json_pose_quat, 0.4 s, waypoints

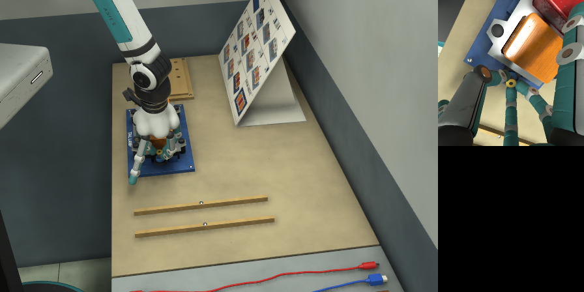R 435 160 55, -7 20 -98, 100 7 -6, 14, tips 0 -15 146, 104 -34 137, 9 12 146, -8 12 146, -108 -36 134. Base. Camera 881 -985 901, -21 80 -57, 97 23 -3
{"arm": {"position": [0.435, 0.160, 0.055], "rotation": [0.096, -0.681, -0.724, -0.048], "gripper": 0.014, "thumb": [0.000, -0.015, 0.146], "index": [0.104, -0.034, 0.137], "middle": [0.009, 0.012, 0.146], "ring": [-0.008, 0.012, 0.146], "little": [-0.108, -0.036, 0.134]}, "base": [0.000, 0.000, 0.000]}

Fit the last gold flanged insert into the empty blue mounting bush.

{"arm": {"rotation": [0.095, -0.677, -0.728, -0.044], "gripper": 0.011, "thumb": [0.000, -0.014, 0.145], "index": [0.108, -0.035, 0.132], "middle": [0.008, 0.011, 0.146], "ring": [-0.008, 0.010, 0.145], "little": [-0.108, -0.035, 0.134]}}
